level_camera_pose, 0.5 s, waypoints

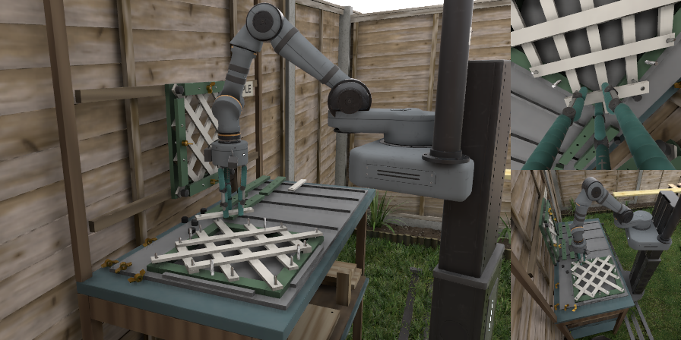R -73 388 1186, 1 100 0, -63 1 -77, 35. Base. Camera 476, 0 22 98, 100 1 0
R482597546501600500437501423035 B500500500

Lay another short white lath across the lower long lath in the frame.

R482599546500600500437500422000
